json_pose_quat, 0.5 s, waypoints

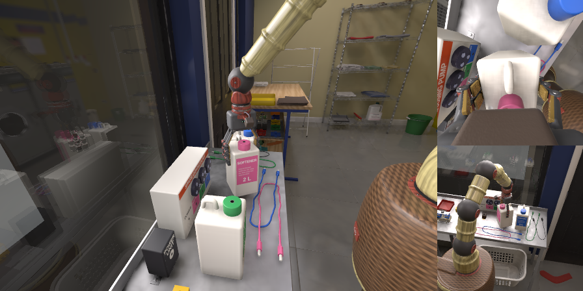R 595 -62 162, -1 -1 -100, -78 -63 1, 97. Camera 383 574 539, 39 -81 -44, -91 -41 -5
{"arm": {"position": [0.595, -0.062, 0.162], "rotation": [0.004, 0.901, -0.433, -0.002], "gripper": 0.097}}

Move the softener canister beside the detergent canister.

{"arm": {"position": [0.596, -0.088, 0.166], "rotation": [0.002, 0.809, -0.587, 0.001], "gripper": 0.088}}
